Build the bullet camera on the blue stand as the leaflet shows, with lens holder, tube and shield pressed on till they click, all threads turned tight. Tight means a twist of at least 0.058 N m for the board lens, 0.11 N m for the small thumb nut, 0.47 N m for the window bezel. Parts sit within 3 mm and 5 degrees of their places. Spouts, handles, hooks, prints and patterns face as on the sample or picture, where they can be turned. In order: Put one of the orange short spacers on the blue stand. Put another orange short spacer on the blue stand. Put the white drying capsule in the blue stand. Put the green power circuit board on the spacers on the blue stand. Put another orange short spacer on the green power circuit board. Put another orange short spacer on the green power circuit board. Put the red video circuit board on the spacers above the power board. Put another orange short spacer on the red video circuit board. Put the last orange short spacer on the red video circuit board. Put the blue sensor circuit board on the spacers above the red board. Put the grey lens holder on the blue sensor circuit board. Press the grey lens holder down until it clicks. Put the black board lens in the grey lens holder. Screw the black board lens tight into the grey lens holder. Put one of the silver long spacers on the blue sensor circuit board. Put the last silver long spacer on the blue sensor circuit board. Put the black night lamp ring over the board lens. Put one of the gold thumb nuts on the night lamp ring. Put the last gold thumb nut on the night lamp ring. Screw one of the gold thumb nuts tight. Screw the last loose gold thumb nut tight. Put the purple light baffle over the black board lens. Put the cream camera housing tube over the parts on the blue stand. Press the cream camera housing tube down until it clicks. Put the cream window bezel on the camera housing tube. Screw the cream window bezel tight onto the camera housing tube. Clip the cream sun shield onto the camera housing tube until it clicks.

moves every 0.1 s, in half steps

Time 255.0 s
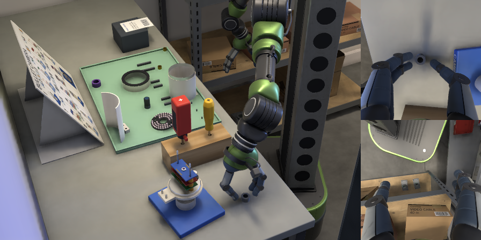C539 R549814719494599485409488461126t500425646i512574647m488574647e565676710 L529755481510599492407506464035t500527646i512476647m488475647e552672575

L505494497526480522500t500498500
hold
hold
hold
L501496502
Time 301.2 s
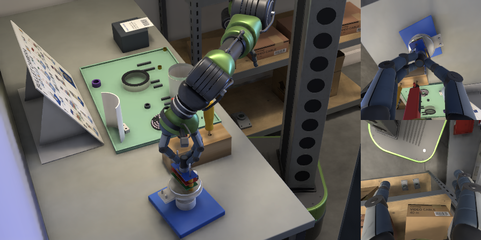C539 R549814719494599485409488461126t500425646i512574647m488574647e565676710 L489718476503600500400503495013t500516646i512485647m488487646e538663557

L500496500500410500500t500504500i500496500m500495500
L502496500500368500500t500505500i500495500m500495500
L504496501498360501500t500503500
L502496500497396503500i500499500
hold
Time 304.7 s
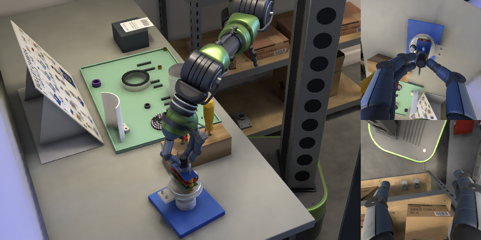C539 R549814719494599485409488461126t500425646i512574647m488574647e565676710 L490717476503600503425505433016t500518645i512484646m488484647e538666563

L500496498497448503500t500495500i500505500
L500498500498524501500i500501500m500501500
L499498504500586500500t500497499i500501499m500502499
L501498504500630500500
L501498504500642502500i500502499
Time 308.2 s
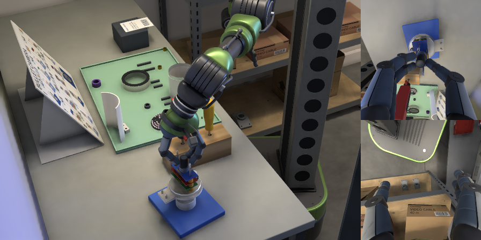C539 R549814719494599485409488461126t500425646i512574647m488574647e565676710 L490718476504600503409505459019t500519646i512482647m488483647e538664560

L502494499498374501500
L499494498495418503500
hold
hold
L501498502i500501500
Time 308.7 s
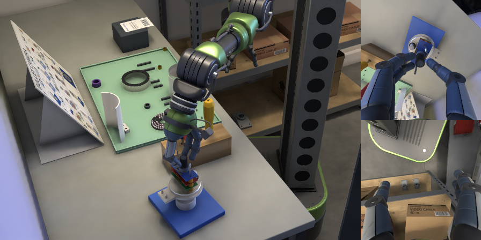C539 R549814719494599485409488461126t500425646i512574647m488574647e565676710 L489717475502600502437503423023t500520646i512480647m488481647e538667565

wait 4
L503498503
hold
L503498503
hold
hold
L501498502500496500500t500493500i500506500m500505500
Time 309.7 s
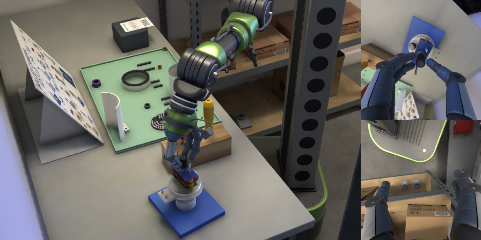C539 R549814719494599485409488461126t500425646i512574647m488574647e565676710 L490717475502600502437503423023t500520646i512481647m488480647e538667565

L501500502500500500500
L501500504502540500500i500506500m500505500
L501498504500588500500t500496499i500504499m500506499
L501498504500628500500t500496498m500502499
L501498504500644502500
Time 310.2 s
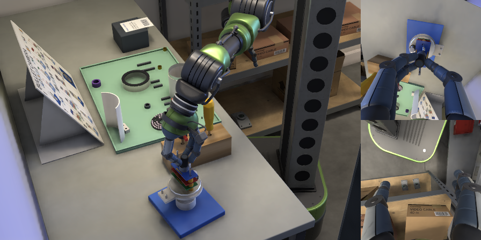C539 R549814719494599485409488461126t500425646i512574647m488574647e565676710 L490718476504600502414504450011t500515646i512486647m488486647e538666562

L501498502500616502500t500499500i500501500m500499500
Lt500502501i500499500m500499500
L500496500500490502500t500503501i500498500m500498500
L502496500500422500500t500504500i500496500m500496500
L502496500500374500500t500505500i500495500m500495500
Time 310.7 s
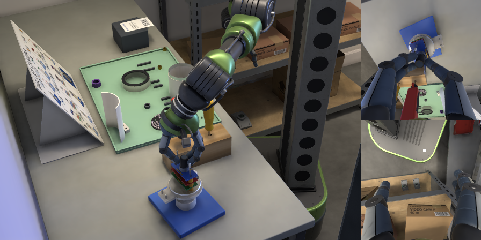C539 R549814719494599485409488461126t500425646i512574647m488574647e565676710 L490718476504600501402504481016t500517646i512484647m488484646e538664558

L502496500498358501500t500496499i500505499m500502500
L500496500497384503500t500494499m500505500
L500496498497428503500m500505500
L500498500498502501500t500499500i500501500m500505500
L500498502500570500500t500497499i500503499m500501500
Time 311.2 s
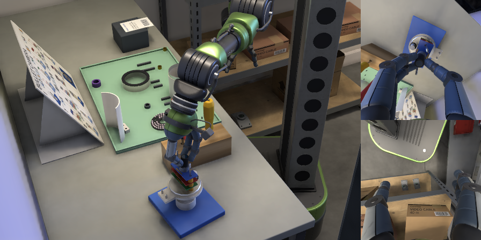C539 R549814719494599485409488461126t500425646i512574647m488574647e565676710 L490718476502600503434503425012t500515646i512486647m488486647e538667565

L501498504500620500500t500496498m500501499
L501498504500644502500t500495498i500504498
L501498504499624504500t500498500i500502500m500501500
L500496502499582504500t500501500i500499500m500500501
L500496500500506502500t500503500i500498500m500499500
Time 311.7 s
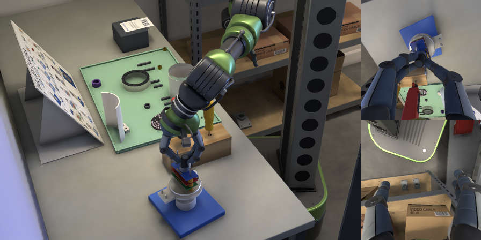C539 R549814719494599485409488461126t500425646i512574647m488574647e565676710 L490718476503600500400503494012t500515646i512485647m488487647e538663557

L500496500500434500500t500504500i500497500m500497500
L502496500500380500500t500505500i500496500m500495500
L502496500500358500500t500502500i500499500m500498500
L502494500498376501500t500497499i500503499m500502499
L500496498495418503500t500494499i500505499m500505499
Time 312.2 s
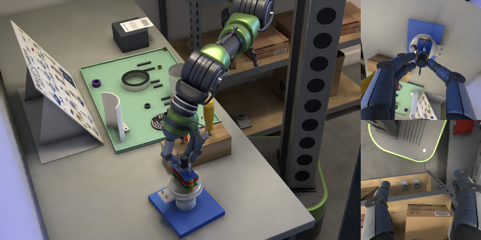C539 R549814719494599485409488461126t500425646i512574647m488574647e565676710 L490718476503600504426505433018t500519646i512483647m488484647e538666564

L500498500498486501500t500495500i500506500m500505500
L500498502498558501500t500498500i500502500
L499498504500612500500t500498499i500502499m500500499
L501498504500642500500m500499499
L501498504500630502500t500499500m500499500
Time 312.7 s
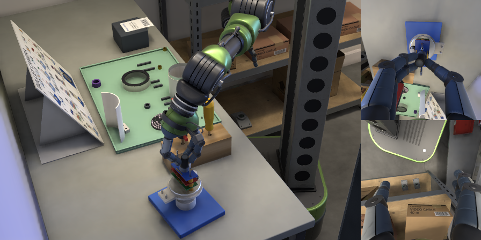C539 R549814719494599485409488461126t500425646i512574647m488574647e565676710 L490718476504600502413504452012t500515645i512485647m488487646e538665561

L500498502499592504500t500500501i500500501m500500501
L500498502499524504500t500502501i500498501m500499501
L500496500500446502500t500503500i500497500m500498500
L502496500500388500500t500505500i500496500m500496500
L504494501500360500500i500496500m500496500
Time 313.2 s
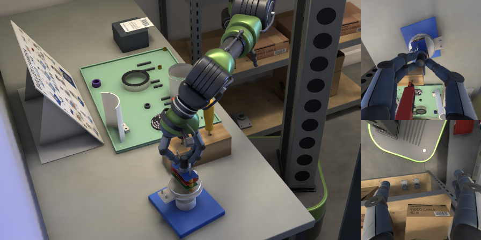C539 R549814719494599485409488461126t500425646i512574647m488574647e565676710 L490718476504600502405504470017t500518646i512483647m488485646e538665560

L502494499498370501500t500498499i500502499m500501500
L500496498497408503500t500494498i500505498m500504499
L498498500498470501500t500494500i500506500m500505500
L498498501500544502500m500504500
L499498504500604500500t500501500i500499500m500499500
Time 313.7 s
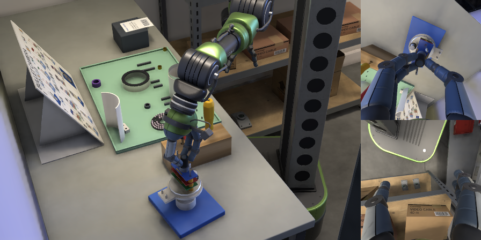C539 R549814719494599485409488461126t500425646i512574647m488574647e565676710 L490718476502600503430504428012t500516646i512485647m488487646e538667564

L503498505500638500500t500498499i500501499m500500499
L501498504500636502500t500499499
L500496502499600504500t500499500i500501500m500501500
L500496502499540504500t500501501i500499501m500499501
L500496500500462502500t500503501i500497501m500497501
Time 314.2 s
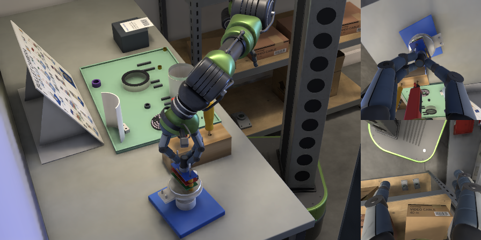C539 R549814719494599485409488461126t500425646i512574647m488574647e565676710 L490718476504600501400504496013t500516646i512484647m488487646e538663557

L502496500500400500500t500504500i500496500m500496500
L504496501500364500500t500504500i500496500m500495500
L502494499498364501500t500496499i500504499m500501500
L500496498495400503500t500494499i500506499m500504500
L500498498497454503500
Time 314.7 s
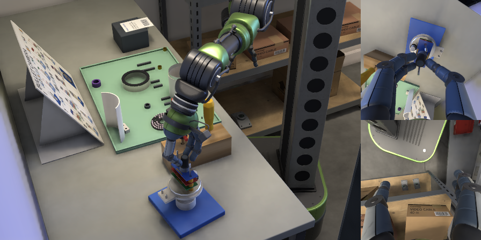C539 R549814719494599485409488461126t500425646i512574647m488574647e565676710 L490718476503600503431504428015t500516645i512484647m488485646e538667564

L500498502498530501500t500498500i500502500m500502500
L499498504500592500500t500498499i500502499m500501499
L501498504500634500500
L501498504500642502500t500499499
L501498502499608504500t500500501i500501500m500500501
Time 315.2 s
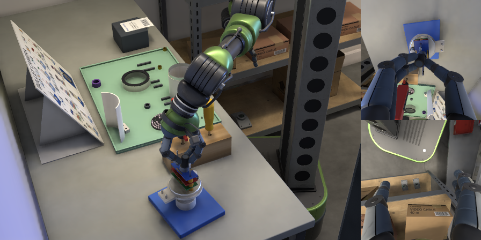C539 R549814719494599485409488461126t500425646i512574647m488574647e565676710 L490718476504600502404505473012t500515645i512485646m488487646e538664560

L500496502499554504500t500501501i500499501m500499501
L500496500500474502500t500503500i500497500m500497500
L500496500500410500500t500504500i500496500m500496500
L502496500500368500500i500496500m500496500
L502494500498360501500
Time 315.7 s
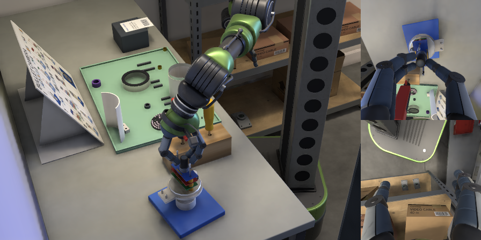C539 R549814719494599485409488461126t500425646i512574647m488574647e565676710 L490718476504600502409504459019t500519646i512482647m488483646e538665561

L502496500498396501500t500501500i500499500m500498500
L500496498t500501500
L500496498498476501500m500499500
hold
L501498502
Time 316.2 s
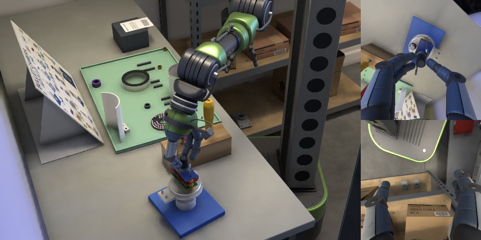C539 R549814719494599485409488461126t500425646i512574647m488574647e565676710 L490717475502600503437503423022t500520646i512481647m488481646e538667565

hold
hold
L501498502500496500500t500495500i500505500m500505500
L501500502500502500500
L501500502500540500500t500495500i500505500
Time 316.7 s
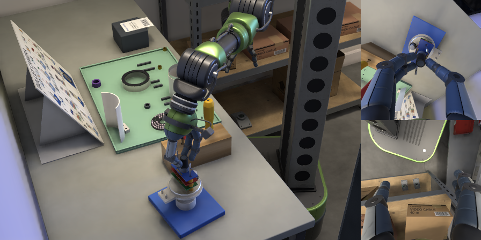C539 R549814719494599485409488461126t500425646i512574647m488574647e565676710 L490718475502600502437503422016t500517646i512484647m488484647e538667565

L501498504500588500500t500495500i500505500m500505500
L501498504500628500500t500497499i500502499m500501500
L501498504500644502500
L501498502500618502500t500500499i500500499
L500496502499570504500t500502500i500499500m500499500
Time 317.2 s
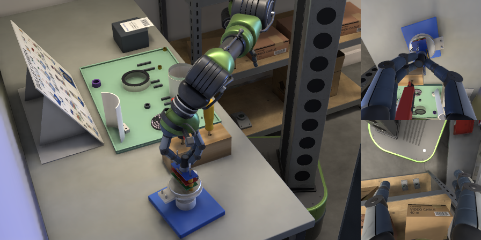C539 R549814719494599485409488461126t500425646i512574647m488574647e565676710 L490718476504600501401504486012t500515645i512485647m488486647e538664558

L500496500500490502500t500503501i500498501m500497500
L502496500500420500500t500504500i500496500m500496500
L502496500500374500500t500504500i500496500m500496500
L502494500500358502500t500496500i500504500m500503500
L502496500497384503500t500497499i500503499m500502499
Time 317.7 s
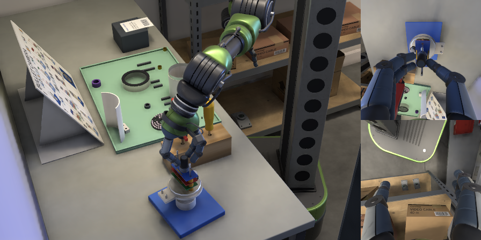C539 R549814719494599485409488461126t500425646i512574647m488574647e565676710 L490718476504600503417505445019t500519646i512482647m488483647e538666563

L500496498497428503500t500495499i500504499m500503499
L500498500498502501500t500499500i500501500m500504500
L500498502500570500500t500497499i500503499m500502500
L501498504500620500500t500497499
L501498504500644500500i500503499
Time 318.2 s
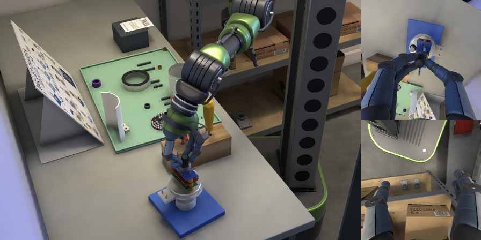C539 R549814719494599485409488461126t500425646i512574647m488574647e565676710 L490718476504600503416504447012t500515645i512485646m488487646e538666563

L501498504499624504500t500499500i500501500
L500496502499582504500t500501500i500499500m500499500
L500496502500506502500t500503500i500497500m500498500
L500496500500434500500t500504500i500496500m500496500
L502496500500380500500t500504500i500496500m500496500
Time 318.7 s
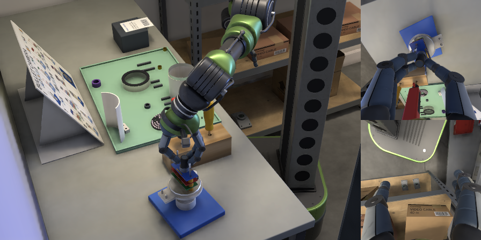C539 R549814719494599485409488461126t500425646i512574647m488574647e565676710 L490718476504600501401504484016t500517645i512483646m488485646e538664558

L502496500500358502500t500500501i500501500m500500501
L502496500497376503500t500496500i500505500m500504500
L500496498495418503500t500495500i500505500
L500498500498486501500t500494500i500505500m500505500
L500498502500558500500t500499500i500501500m500501500
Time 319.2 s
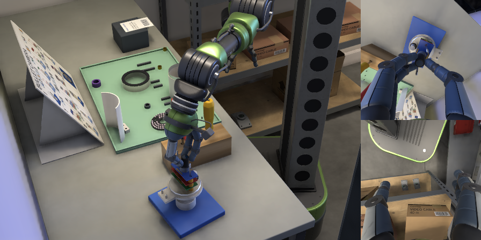C539 R549814719494599485409488461126t500425646i512574647m488574647e565676710 L490718476502600503435503424012t500516646i512485647m488487647e538667565

L499498504500612500500t500497498i500502499m500502499
L501498504500642500500
L501498504500630502500t500499500i500501500m500501500
L500498502499592504500t500500501i500500501m500500501
L500498502499524504500t500502501i500498500m500498500
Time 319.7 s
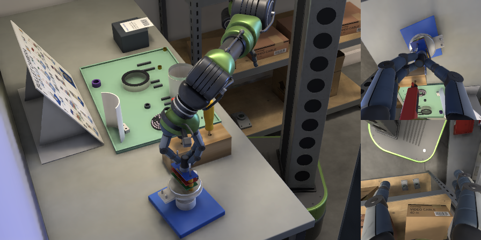C539 R549814719494599485409488461126t500425646i512574647m488574647e565676710 L490718476504600501400504492013t500516646i512485647m488487647e538663557

L500496500500446502500t500503500i500497500m500497500
L502496500500390500500t500504500i500496500m500495500
L504494501500360500500t500505500i500496500m500494500
L502494499498370501500t500494500i500506500m500504500
L500496498497408503500t500494500i500506500
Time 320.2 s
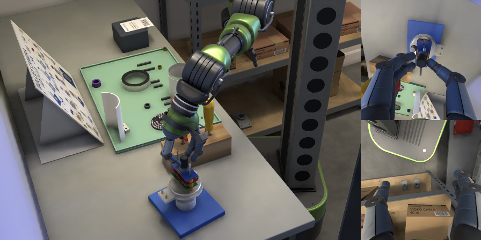C539 R549814719494599485409488461126t500425646i512574647m488574647e565676710 L490718476503600503423505436020t500520646i512481647m488483647e538666564

L500498500498470501500t500493500m500506500
L498498501498544500500t500497499i500503499m500502499
L499498504500602500500t500496498i500503498m500501499
L501498504500638500500t500494498i500506498m500503499
L501498504500636502500t500497499i500503499m500502500
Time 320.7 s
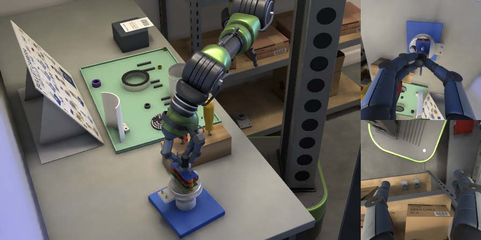C539 R549814719494599485409488461126t500425646i512574647m488574647e565676710 L490718476504600502410505457011t500514646i512485647m488487646e538665561

L501498502499600504500t500500501i500501500m500501500
L500498502499540504500t500502500i500498500m500499500
L500496500500462502500t500503500i500497500m500497500
L502496500500400500500t500504500i500496500m500495500
L504496501500364500500t500506500i500495500m500493500
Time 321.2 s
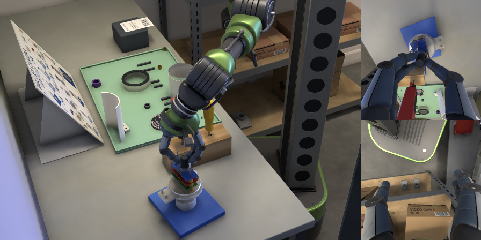C539 R549814719494599485409488461126t500425646i512574647m488574647e565676710 L490718476504600502403504474016t500517646i512483647m488485647e538664559

L502494499498364501500t500495499i500506500m500504500
L500496498497400503500t500493498i500505499m500505499
L498498500497454503500t500497499i500502499m500501500
L498498501498530501500t500499500i500502500m500501500
L499498504500592500500t500497499i500504499m500502499
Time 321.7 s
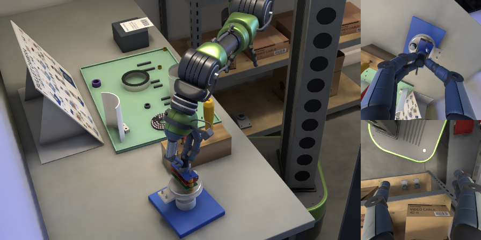C539 R549814719494599485409488461126t500425646i512574647m488574647e565676710 L490718476502600503432503427014t500516645i512484647m488486647e538667565

L501498504500634500500t500496499
L501498504500642502500t500498499i500502499
L501496502499608504500t500500499i500499500m500499500
L501496502499554504500t500502500i500498500m500498500
L500496500500476502500t500503500i500497500m500496500
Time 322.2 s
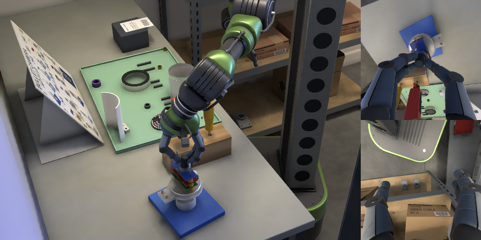C539 R549814719494599485409488461126t500425646i512574647m488574647e565676710 L490718476503600500400503495013t500516645i512485647m488486646e538663557

L500496500500410500500t500504500i500496500m500495500
L502496500500368500500t500504500
L502494499500360502500
L502496499497396503500
L500496498
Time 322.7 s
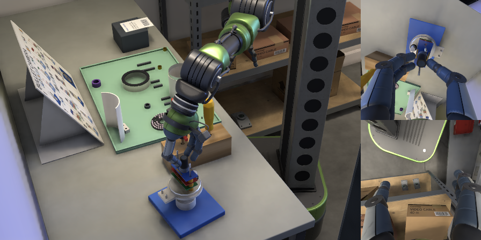C539 R549814719494599485409488461126t500425646i512574647m488574647e565676710 L490718476502600503429504430022t500520645i512481647m488482646e538667564

L500498500498476501500
hold
hold
hold
hold
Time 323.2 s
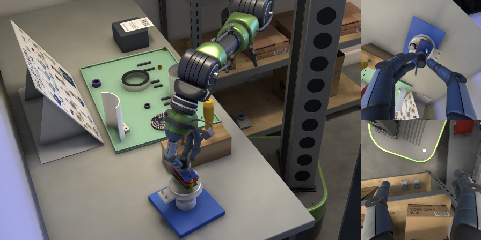C539 R549814719494599485409488461126t500425646i512574647m488574647e565676710 L490718475502600502437503423022t500520645i512481647m488481646e538667565

L501498502500496500500t500496500i500505499m500504500
L501498502500500500500i500505499
L501500502500540500500t500496500i500505500m500504500
L501498504500590500500t500496500i500504500m500504500
L501498504500630500500t500496500i500504500m500504500
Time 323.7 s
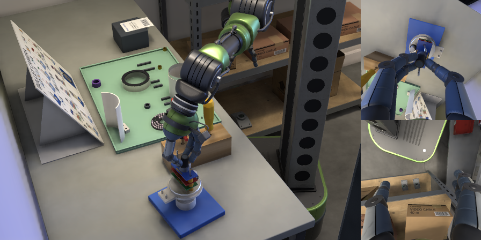C539 R549814719494599485409488461126t500425646i512574647m488574647e565676710 L490718476503600503419504442013t500516645i512486647m488486646e538667564

L501498504500644502500t500504500i500495500m500495500
L501498504499616504500t500506500i500494500
Lt500506500i500493500m500493500
L500496500500490502500t500502500i500497500m500497500
L500494500500420500500
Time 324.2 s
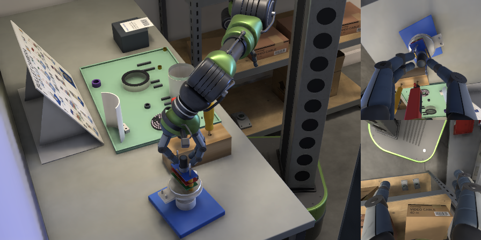C539 R549814719494599485409488461126t500425646i512574647m488574647e565676710 L490718476503600501401503489024t500521646i512480647m488480646e538663557

L502496500500374500500i500501500
L502494500498358500500t500497500i500503500m500502500
L502496499498384501500t500495500i500505500m500504500
L500496498497428503500t500495500i500505500m500504500
L500498500498502501500t500495500i500505500m500504500
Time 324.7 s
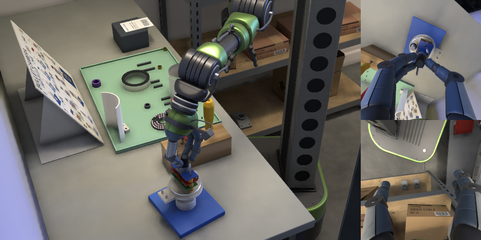C539 R549814719494599485409488461126t500425646i512574647m488574647e565676710 L490718476502600503436503424015t500516645i512484647m488484646e538667565

L500498502500570500500t500495500i500505500m500504500
L501498504500620500500m500504500
L501498504500644502500t500499499i500501499m500501500
L501498504499624504500t500500499i500500499m500500499
L500498502499582504500t500501500i500499500m500499500
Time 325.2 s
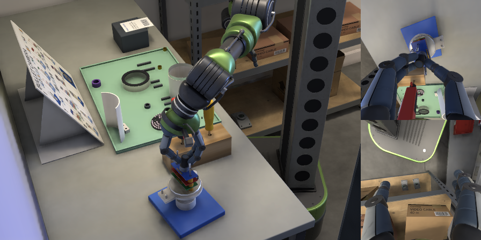C539 R549814719494599485409488461126t500425646i512574647m488574647e565676710 L490718476504600501401504489013t500515645i512486647m488485646e538664558

L500498500500506502500t500502500i500498500m500498500
L500496500500432500500t500503500i500496500m500496500
L502496500500380500500t500504500i500495500m500495500
L502494500498358500500t500501500i500499500m500501500
L502494500498378501500t500495500i500505500m500505500
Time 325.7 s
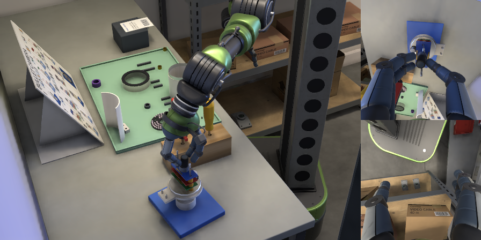C539 R549814719494599485409488461126t500425646i512574647m488574647e565676710 L490718476504600503415505448020t500519646i512482647m488482647e538666562

L500496500497418503500m500505500
L500498500497486503500t500495500i500505500m500505500
L500498502498558501500t500498499i500502499m500501499
L501498502500612500500t500497498m500501499
L501498504500642500500t500495498i500504498m500503499
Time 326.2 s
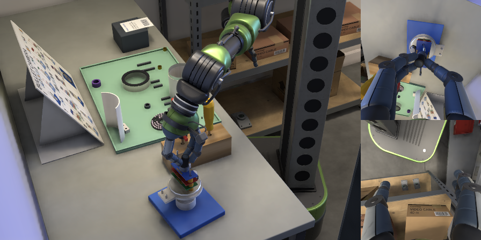C539 R549814719494599485409488461126t500425646i512574647m488574647e565676710 L490718476504600502412504452012t500514645i512485647m488486646e539666563

L500498502500630502500t500498500i500502500m500502500
L499498504499592504500t500501501i500500501m500500501
L500498502499524504500t500502500i500498500m500498500
L502496500500446502500t500503500i500497500m500497500
L502496500500390500500t500504500i500496500m500495500
